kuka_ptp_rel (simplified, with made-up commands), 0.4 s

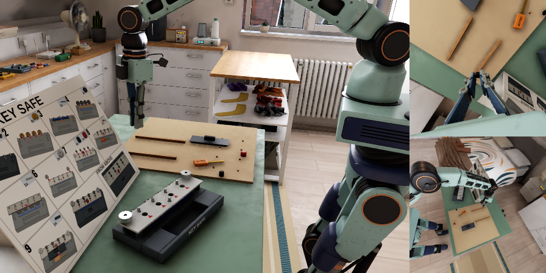R joints -25 58 -13 62 12 61 129, 643 203 116, 1 0 -100, -89 46 0, 13. Torso joints 438. Base. Camera 120 995 476, 33 -86 -40, -92 -38 5

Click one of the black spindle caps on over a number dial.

PTP_REL {A1 -10.19, A2 -7.77, A3 1.16, A4 14.89, A5 -1.14, A6 -7.51, A7 2.12}
GRIP(6.3)
